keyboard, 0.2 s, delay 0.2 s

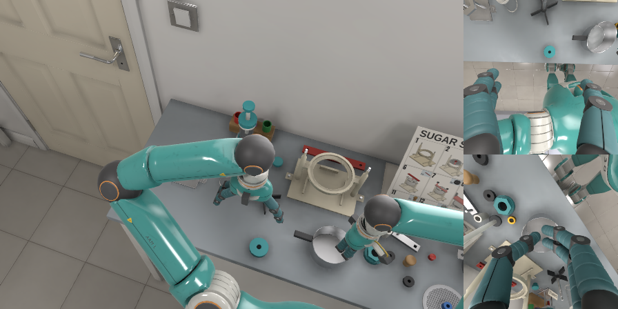R 318 984 317, 0 100 0, -84 0 -54, 1, tips 0 -9 146, 12 9 147, -12 9 147. L 49 835 364, 0 100 0, 93 0 -36, 126, tips 0 75 145, 12 -74 147, -12 -74 147. Base. Camera 1977, 1 86 52, 100 -1 0

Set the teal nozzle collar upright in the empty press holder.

R> d40 f24 q3 z63 thumb 0 -6 0 index 0 7 0 middle 0 6 0
